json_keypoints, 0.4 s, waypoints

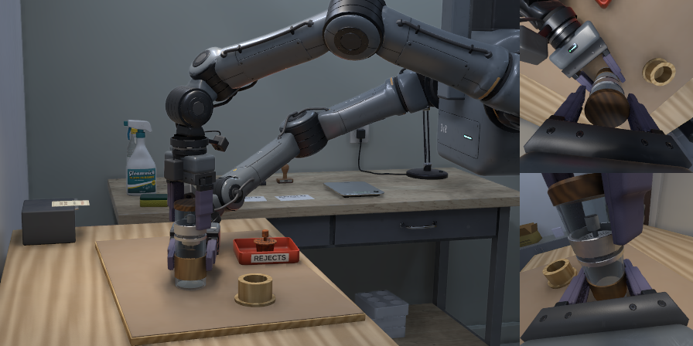R 622 87 1113, 14 97 -18, 99 -14 0, 60. L 623 80 1192, 0 0 -100, -58 82 0, 72. Base. Camera 660 1487 1544, -12 -98 -19, -99 12 1
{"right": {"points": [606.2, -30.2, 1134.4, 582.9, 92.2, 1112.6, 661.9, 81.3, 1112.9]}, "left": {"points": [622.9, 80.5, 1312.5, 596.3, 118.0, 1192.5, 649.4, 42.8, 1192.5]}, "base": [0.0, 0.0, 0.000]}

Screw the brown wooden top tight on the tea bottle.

{"right": {"points": [605.9, -29.9, 1134.1, 587.4, 91.9, 1112.8, 656.6, 82.4, 1113.0]}, "left": {"points": [623.0, 81.1, 1309.2, 577.6, 87.3, 1189.2, 668.7, 74.7, 1189.3]}, "base": [-0.1, 0.1, 0.000]}
